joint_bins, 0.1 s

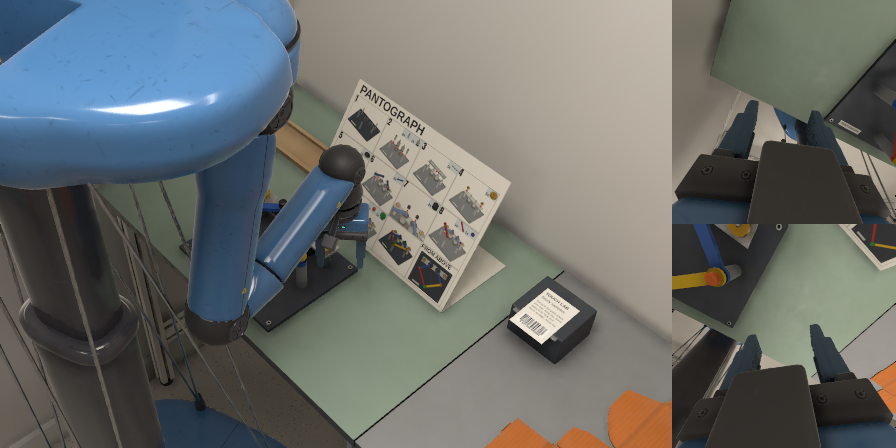R joints 10 -23 135 0 -112 -35, 276 -251 957, 0 0 -100, 42 -91 0, 60. L joints 8 -9 121 0 -112 -8, 368 254 943, 0 0 -100, -1 -100 0, 60. Torso joints 781. Base. Camera -679 -744 2146, 62 33 -72, 47 -88 0

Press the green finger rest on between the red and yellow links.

done
